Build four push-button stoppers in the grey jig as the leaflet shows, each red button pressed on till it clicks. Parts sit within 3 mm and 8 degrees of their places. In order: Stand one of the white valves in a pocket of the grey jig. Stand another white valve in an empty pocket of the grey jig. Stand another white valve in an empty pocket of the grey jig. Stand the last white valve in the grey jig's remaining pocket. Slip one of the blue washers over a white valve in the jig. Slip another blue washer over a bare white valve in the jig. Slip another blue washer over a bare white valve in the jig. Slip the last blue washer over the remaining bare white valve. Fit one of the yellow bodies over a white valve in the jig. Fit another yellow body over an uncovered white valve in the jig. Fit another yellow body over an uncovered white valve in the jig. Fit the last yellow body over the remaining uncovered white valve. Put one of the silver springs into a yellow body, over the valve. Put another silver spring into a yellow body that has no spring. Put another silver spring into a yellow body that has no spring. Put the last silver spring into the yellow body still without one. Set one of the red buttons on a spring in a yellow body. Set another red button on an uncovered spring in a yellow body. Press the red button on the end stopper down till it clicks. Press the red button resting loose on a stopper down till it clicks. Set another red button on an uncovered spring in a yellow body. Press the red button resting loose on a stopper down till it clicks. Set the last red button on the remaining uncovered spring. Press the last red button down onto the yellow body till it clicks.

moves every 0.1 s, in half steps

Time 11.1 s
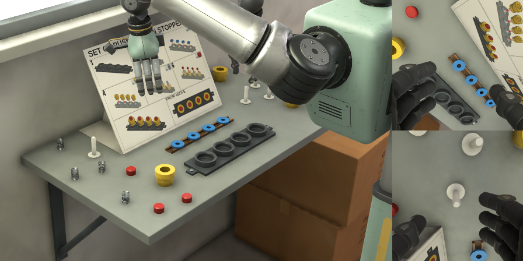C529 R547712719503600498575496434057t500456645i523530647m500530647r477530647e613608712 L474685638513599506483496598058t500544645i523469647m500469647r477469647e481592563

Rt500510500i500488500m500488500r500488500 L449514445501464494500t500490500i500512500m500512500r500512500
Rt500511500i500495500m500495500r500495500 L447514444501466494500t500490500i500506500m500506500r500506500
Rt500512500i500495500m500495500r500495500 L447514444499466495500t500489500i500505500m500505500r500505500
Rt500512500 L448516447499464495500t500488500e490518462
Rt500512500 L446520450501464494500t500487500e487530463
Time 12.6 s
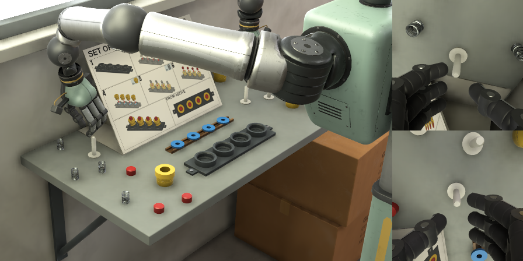C529 R547712719503600498575497434024t500478645i523520647m500520647r477520647e613608712 L435711629517597520416504554024t500522645i523480647m500480647r477480647e472618560

hold
hold
hold
R503500499
R504500500 L504496498
hold
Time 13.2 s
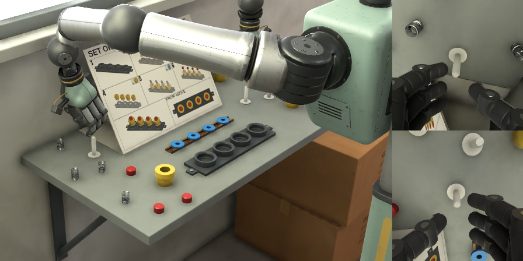C529 R547712719503600498575497433024t500478645i523520647m500520647r477520647e613608712 L436711629517597520416503554024t500522645i523480647m500480647r477480647e472618559

hold
hold
R502522501
R503544502
R504550500
R503542499499502502500t500501500i500498500m500498500r500498500
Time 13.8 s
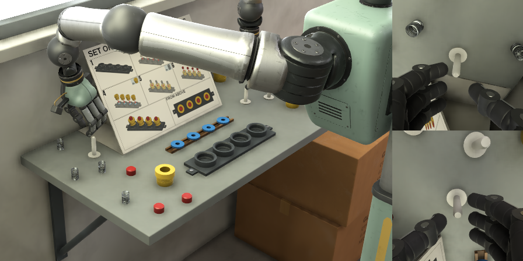C529 R547719719503600498575496434024t500478645i523520647m500520647r477520647e612613713 L436711629517597520416503554024t500522645i523480647m500480647r477480647e472618559

R501528498t500504500i500495500m500495500r500495500
R503516499 L504498498
Rt500504500i500495500m500495500r500495500
R501500498t500504500i500495500m500495500r500495500
R500498500t500504500i500495500m500495500r500495500 L503498499
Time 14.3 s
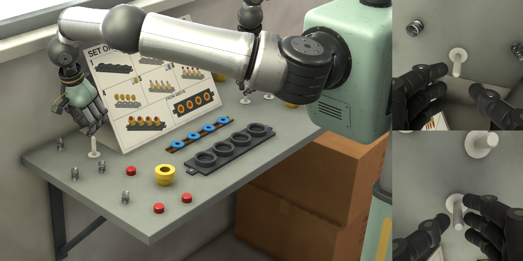C529 R547724719502600497574497433014t500483645i523514647m500514647r477514647e611616713 L436711629517597520416503554024t500522645i523480647m500480647r477480647e472618559

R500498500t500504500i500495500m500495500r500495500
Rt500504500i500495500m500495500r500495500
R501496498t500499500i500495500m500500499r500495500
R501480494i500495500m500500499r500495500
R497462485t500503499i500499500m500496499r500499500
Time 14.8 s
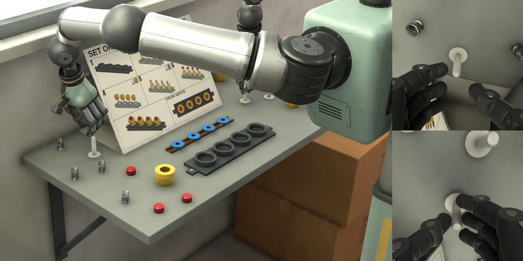C529 R547722719502600497574497433011t500484645i523507647m500512647r477507647e612615713 L436711629517597520416503554024t500522645i523480647m500480647r477480647e472618559

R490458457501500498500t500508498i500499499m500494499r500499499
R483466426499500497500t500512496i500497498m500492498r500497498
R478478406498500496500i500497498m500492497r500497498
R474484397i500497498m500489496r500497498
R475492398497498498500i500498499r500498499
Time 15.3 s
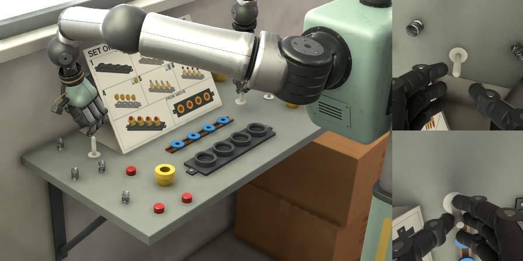C529 R542715699504600497574495433005t500489644i523504645m500512648r477504645e606611711 L436711629517597520416503554024t500522645i523480647m500480647r477480647e472618559

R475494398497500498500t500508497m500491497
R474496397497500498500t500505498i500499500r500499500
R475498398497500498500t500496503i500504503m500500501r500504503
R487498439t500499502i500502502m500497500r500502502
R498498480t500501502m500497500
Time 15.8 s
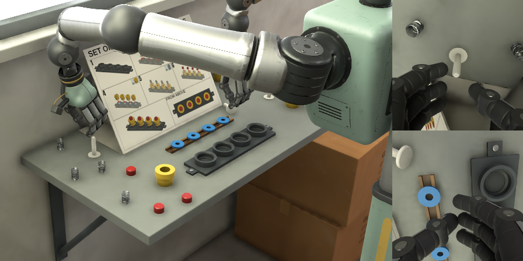C529 R535714674506600495574492433000t500491644i523505646m500507647r477505646e594612705 L436711629517597520416503554024t500522645i523480647m500480647r477480647e472618559

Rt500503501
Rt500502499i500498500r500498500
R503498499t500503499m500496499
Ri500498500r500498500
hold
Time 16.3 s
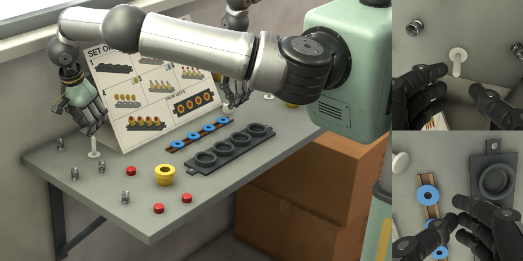C529 R536714674506600494574492433000t500492645i523503646m500507648r477503646e594612705 L436711629517597520416503554024t500522645i523480647m500480647r477480647e472618559

Rt500499500i500503501m500499499r500503501
Rt500487505i500520506m500514504r500520506
Rt500461507i500561504m500530505r500561504
Rt500447504i500579492m500558501r500579492
Rt500446497i500572481m500548498r500572481
